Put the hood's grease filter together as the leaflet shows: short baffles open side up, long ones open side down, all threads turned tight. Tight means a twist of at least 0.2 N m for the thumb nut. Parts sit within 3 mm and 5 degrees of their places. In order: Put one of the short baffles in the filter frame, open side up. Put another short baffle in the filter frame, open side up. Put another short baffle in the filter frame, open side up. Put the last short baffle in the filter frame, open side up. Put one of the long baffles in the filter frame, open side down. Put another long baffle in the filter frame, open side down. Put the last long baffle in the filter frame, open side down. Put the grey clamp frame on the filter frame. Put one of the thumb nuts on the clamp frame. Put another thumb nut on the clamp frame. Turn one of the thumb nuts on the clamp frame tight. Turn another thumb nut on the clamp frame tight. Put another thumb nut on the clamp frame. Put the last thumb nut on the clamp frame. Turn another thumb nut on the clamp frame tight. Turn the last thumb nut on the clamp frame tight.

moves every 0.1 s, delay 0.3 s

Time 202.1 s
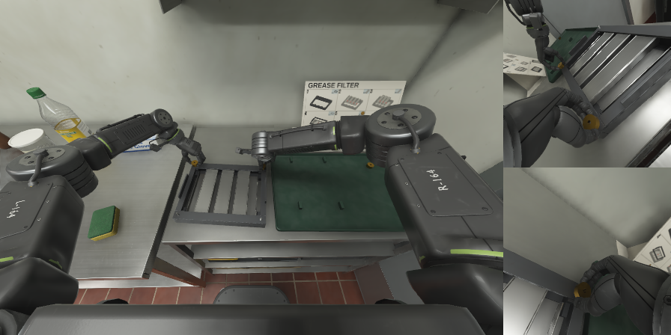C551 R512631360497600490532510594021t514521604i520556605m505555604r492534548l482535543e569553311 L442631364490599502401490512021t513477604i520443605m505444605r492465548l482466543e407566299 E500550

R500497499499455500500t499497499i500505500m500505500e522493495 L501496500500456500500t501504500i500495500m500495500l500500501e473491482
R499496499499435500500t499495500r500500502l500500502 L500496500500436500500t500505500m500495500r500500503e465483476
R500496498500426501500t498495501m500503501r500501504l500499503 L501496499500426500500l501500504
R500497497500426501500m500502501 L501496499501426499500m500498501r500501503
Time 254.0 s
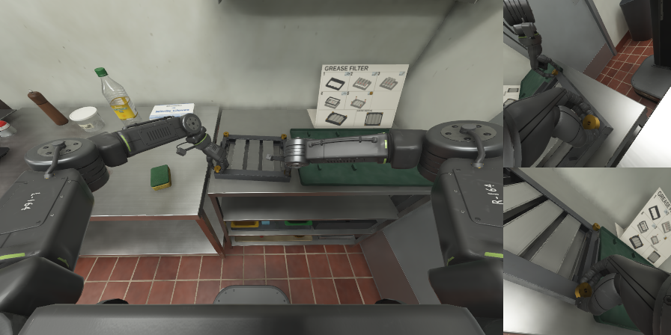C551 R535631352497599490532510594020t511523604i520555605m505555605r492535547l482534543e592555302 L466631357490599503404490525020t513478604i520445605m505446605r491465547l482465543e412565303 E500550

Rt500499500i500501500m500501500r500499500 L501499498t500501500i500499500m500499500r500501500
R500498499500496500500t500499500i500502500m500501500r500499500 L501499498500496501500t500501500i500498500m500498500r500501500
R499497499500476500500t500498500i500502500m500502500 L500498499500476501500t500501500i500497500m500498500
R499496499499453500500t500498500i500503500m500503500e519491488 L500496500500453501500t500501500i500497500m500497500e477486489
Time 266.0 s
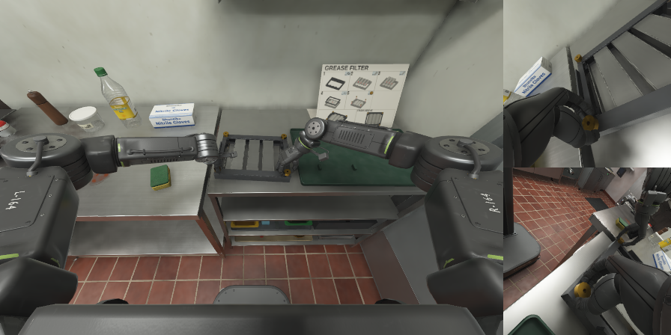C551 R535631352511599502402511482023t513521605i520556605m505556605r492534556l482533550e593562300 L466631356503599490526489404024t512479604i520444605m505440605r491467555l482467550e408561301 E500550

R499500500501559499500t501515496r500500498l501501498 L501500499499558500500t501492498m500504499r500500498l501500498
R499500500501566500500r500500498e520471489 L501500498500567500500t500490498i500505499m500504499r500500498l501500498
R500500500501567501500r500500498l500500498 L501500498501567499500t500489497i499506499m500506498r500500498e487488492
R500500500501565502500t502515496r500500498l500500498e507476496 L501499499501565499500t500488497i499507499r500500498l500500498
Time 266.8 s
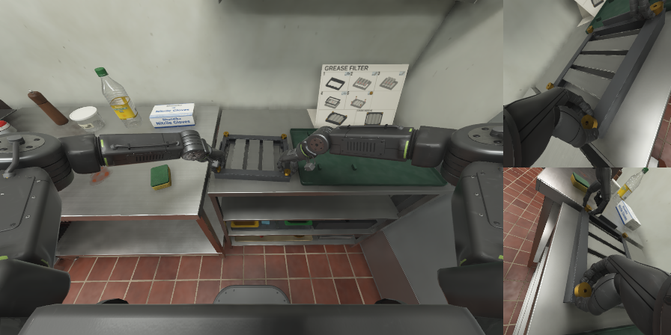C550 R536632353511599494419513557020t512522604i520555605m506555605r492534551l482534546e599552297 L467632356494599490450488414020t513476604i520444605m504442605r492467551l483467546e402557298 E500550

R501499501502576500500t504513496i499494498m499492497r499501498l500501499e476512516 L501499498499576498500t498487496
R501500500502566500500 L502499498499566497500
R501500500502545500500 L502499498499545497500r500499499l500499499
hold
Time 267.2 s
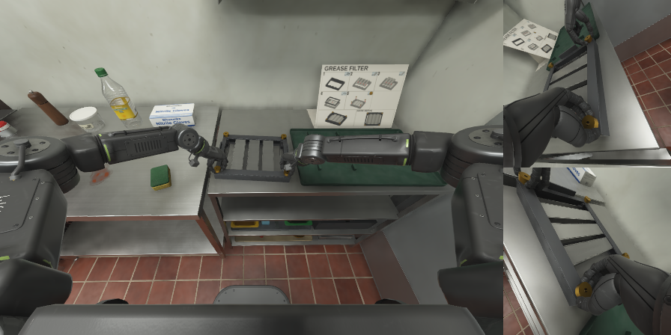C551 R535631352503599488474512596020t511523604i520556605m505556605r492534549l482534544e598554297 L466632357488599497407487466020t515477604i520445605m504444605r492466549l482466544e404561299 E500550

hold
Rt504515496r500501499
Lt496486496i499505499m501504499r500499499
hold
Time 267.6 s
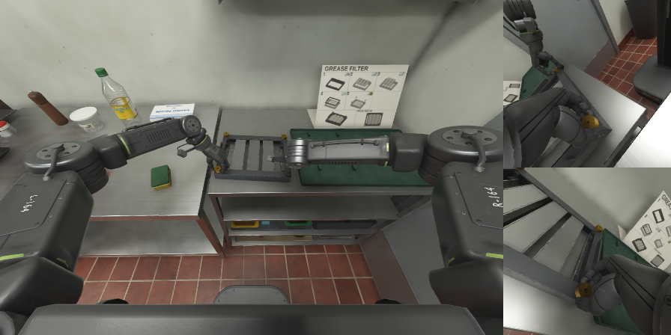C551 R536632352497599490529510595020t512523604i520555605m505555605r491535547l482535543e593557301 L467632356490599503403489522020t515477604i520445605m504444605r492465548l482466543e411566303 E500550

hold
Rt502507498i499497499m500496499 Lt499493498i500502499m500502499
R500499500t499500500i500499500m500499500 L503499498t501500500i500500499m499500500r500501500
R500498500t500499500i500501500m500501500 L503498498t501501500i500499500m499499500
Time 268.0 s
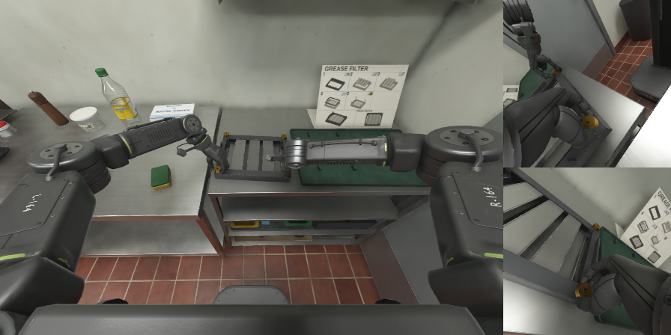C551 R536632352497600491532510594020t512523604i520555605m505555605r491536547l482535543e593557301 L466632356490599503404489525020t514477604i520445605m505444605r492464547l482465543e412566303 E500550

R500498499500496500500t500499500i500502500m500502500 L502497498500496500500t501501500i500498500m500498500
R500497499499477500500t501499500i500503500m500503500 L501497499500476500500t500501500i500497501m500497500e486493493
R500496499499454500500t501498500i500503500m500503500e518489489 L500496500500453500500t500501500i500497500m500497500
R499496498500437500500t501494500i500505500m500505500r500499503l500500502e522485487 L500496500500436500500t499504500i500494500m500495500r500500503l500500502
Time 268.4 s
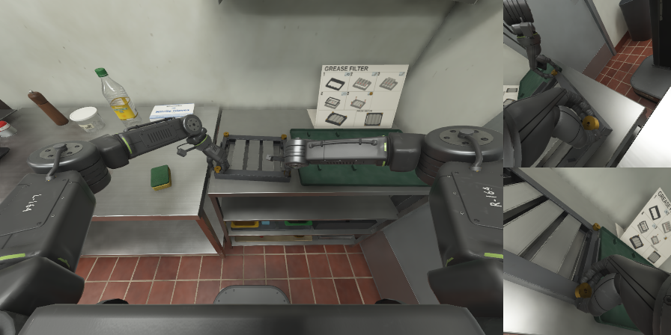C551 R535632352497599490532510594022t512521604i520556605m504556605r491536547l482535543e592557301 L467632356490599503404489525023t514480605i520445604m505444605r492465547l482465543e412566303 E500550

R499496498500429500500t500494500i500505500m500505500l500499503 L500496499501430499500i500494500r500501503l500501503
R499497498501430501500t500496500m501504500r500499506l501498503 L501497499501431499500r500501506l501501505
R500498499501433501500t500499500l500499504 L501498499501434498500t499501500m501498500l501501504e490484494
R499498501501436502500t500506500i500497500m501496500r500499505l501499505 L501498499500436497500t499494500i500504500m501503500r500500505l501501504
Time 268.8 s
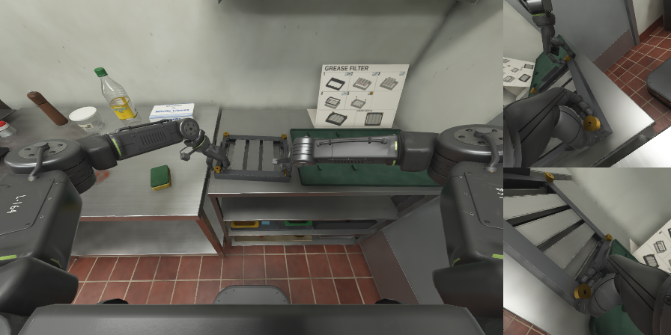C551 R535631352501599488497512599029t513518604i520559605m504560605r491535547l482535543e596554298 L467631356488599499402488488029t514482605i520441605m505440605r492465547l482465543e406562300 E500550

R499498501501436502500m500495500e500526499 L500499500501436498500m500504500
R499498500501435502500i500496500m500495500 L500499501502434499500i500505500
R499500498501430502500t500504500i500496500m500495500r500500501 L499500501502430500500t500495500i500504500m500504500
R500501497500427502500t500499500m500495500 L499501501502427500500t500496500i500504500m500499500
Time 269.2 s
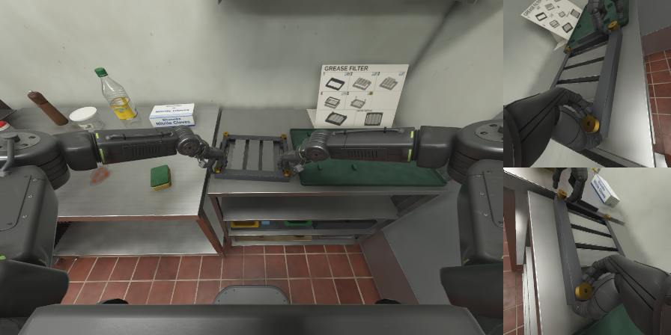C551 R535631352509599491431513571035t513515604i520562605m505563605r492534553l482533548e599551297 L466631356491599491434488426034t513484605i520437605m505437605r492466553l482467548e402556298 E500550

R498502497500441503500i500497500e473520515 L498501501502441500500t500499500i499500500m500501500e524511514
R498501497500463502500t500500499i500501501m500499500 L498501500502463500500t500495498i499501499m500503499r500500499l500500499
R499501497t500507499i499499500m500498499r500500499l500500499 L498501499t501489496i499504498m500506498r500500497l500500498
R500500498500495500500t501513497i499497499m500496498r500500498l500500498 L500501498500495500500t501486496i499506499m500506498
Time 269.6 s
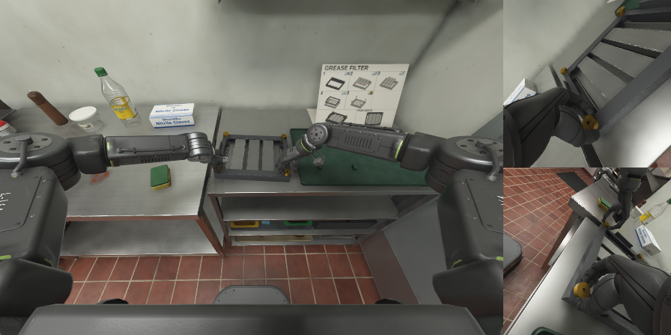C551 R535630352513599498402513518024t513521604i520558605m505557605r492533555l482533550e596561298 L467631356499599488490488401024t513478605i520442605m505440605r492466555l482467550e405559300 E500550

R500500499500517500500t501510499m500497499r500500497 L500500499500517500500t501491498i500503500m500503499l501500498
R499500500500542500500m500497499l501500498 L501500499499542500500i500504499m500504499r500500498l501500498
R499500500501561500500t501509498m500496498r500500498l501500498e524481486 L501500499500560500500t501491498r500500498e479489488
R499499500501569500500t501511497i500497499m500495498r500500498 L501500498500568500500t501489497i499505499r500500498l500500498
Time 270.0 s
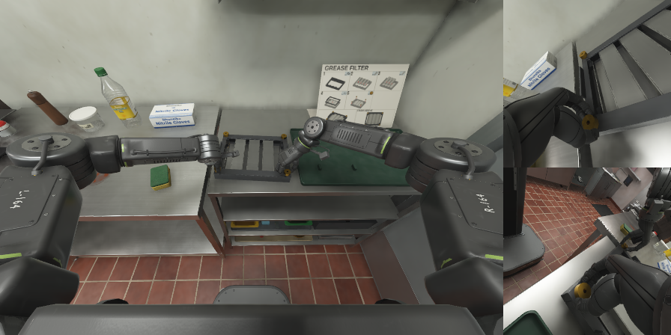C551 R535631352510599503403511476022t513521604i519557605m505555605r492534555l482533550e592563300 L466631356503599490531490405021t513476604i520443604m505442604r492466553l482467548e409561302 E500550

R500499500501568501500t501512497i500496499m500494498r500500498l500500498 L501500499501568499500t501488497i499506499m500505499r500500498l500500498
R500499500501565502500t502514496r500500498l500500498e504473498 L501500499501565499500r500500498
R500499499501562502500r500500498e499479501 L501499500501562499500m500507498r500500498l500499498
R500499499501563502500t502514496i499495499m499492498r500500498l500501498 L501499499501563499500
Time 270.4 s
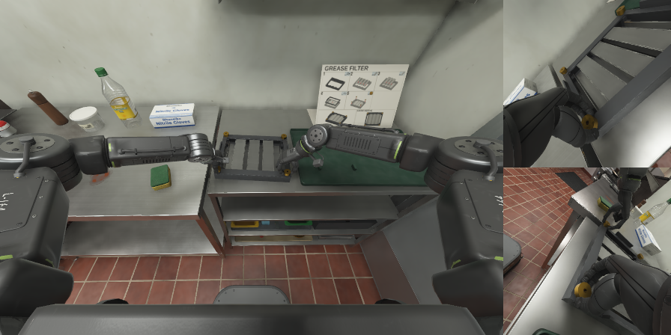C551 R535632353513599497405513527021t512522604i520556605m505555605r492533552l483533547e598559297 L467632357497599489481488403021t513476604i520443605m505442604r492466551l483467546e404558299 E500550

R500499500501567502500i499494499r500501498 L502499499501566499500t501488496m500506498r499499499
R500499500502572501500 L502499498500572499500
R501499501502576500500e476514516 L502499497500576498500
R501499500502564500500t503513497m500491497r500501499l500501499 L503499497499564497500
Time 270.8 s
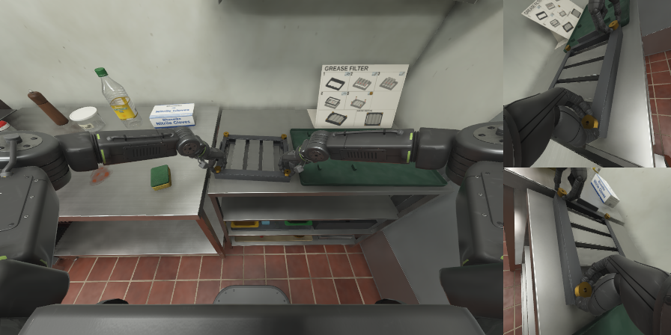C551 R536632352508599490443512581020t512523604i520556605m506556605r492533550l482533545e599551297 L466632356490599492423488437020t514476604i520444605m505443604r492466549l482466544e402557298 E500550

R501499500502542500500 L503499497499542497500t497487496m500503499r500499499
R500499500501521500500t501507499i499498500m500496499 Lt499494499i500502500m500501500e516504508
Rt500501500i500501500m500501500r500499501l500499501 Lt500499500i500499500m500499500r500501500
R500499499t500500499i500502500m500502500l500499501 L503498498t500501500i500498500m500498500r500501500
